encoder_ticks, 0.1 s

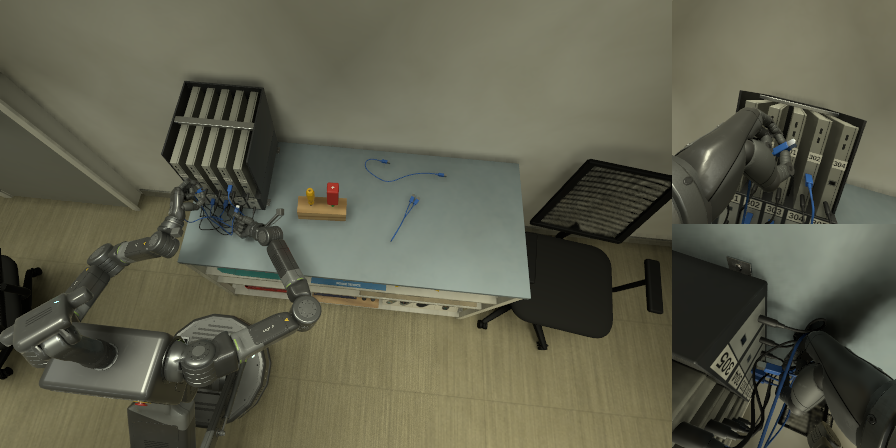R joints 63 54 -65 93 113 -40 130, 582 -139 62, 43 90 10, 2 11 -99, 0, tips 17 38 105, 19 53 107, 7 45 63, -10 43 56, -22 42 51. L joints 67 5 -59 107 -19 -78 107, 585 -96 271, 71 -59 -39, -70 -50 -51, 2, tips 17 -34 107, 19 -56 107, 6 -46 62, -10 -43 55, -22 -42 51. Torso joints 196. Base. Camera 97 -587 1354, 35 3 -93, 11 -99 1
2766,2661,1304,3107,3329,1597,3523,0,17,38,105,19,53,107,7,45,63,-10,43,56,-22,42,51,2810,2105,1379,3270,1836,1159,3263,2,17,-34,107,19,-56,107,6,-46,62,-10,-43,55,-22,-42,51,196,0,0,2048

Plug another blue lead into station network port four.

2771,2657,1301,3102,3329,1591,3533,0,19,48,100,22,43,101,7,44,63,-10,44,56,-21,42,51,2810,2105,1379,3270,1836,1159,3263,0,17,-39,105,20,-49,103,6,-46,62,-10,-43,56,-21,-41,51,196,0,0,2048
